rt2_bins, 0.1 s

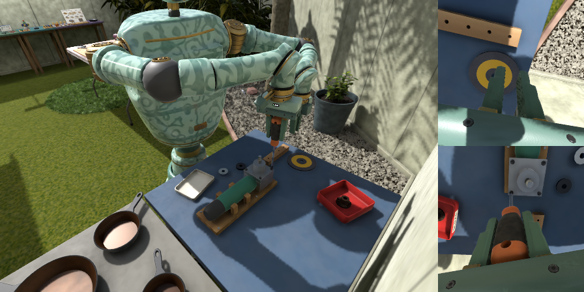R 463 75 209, 1 0 -100, -93 -36 -1, 29. L 390 274 114, 1 0 -100, -11 99 0, 16. Base. Camera 830 -385 585, -67 46 -58, 60 80 -5

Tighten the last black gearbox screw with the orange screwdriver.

0 128 128 128 128 127 86 255 128 128 128 128 128 128 217 128 128 128
